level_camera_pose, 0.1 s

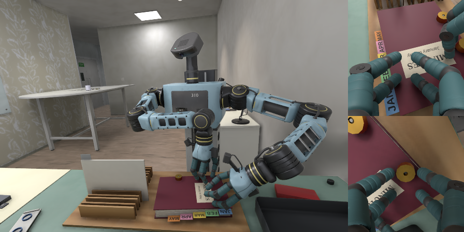R 92 375 548, 0 100 0, 71 0 71, 30, tips 18 -23 131, 19 23 131, -19 23 131, -19 -23 131. L 96 367 435, -74 62 26, 33 0 94, 12, tips 18 14 131, 19 -14 131, -19 -14 131, -19 15 131. Base. Camera 438, -2 24 97, 100 6 0
R523594387500600500571500571030t500500500i500500500m500500500r500500500 L524592359426562526533500594012t500500500i500500500m500500500r500500500 B500500500

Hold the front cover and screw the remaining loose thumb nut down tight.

R524594390500600500509500600030r500499500 L524593359426562526533499594012t500500499m500493502r500505502
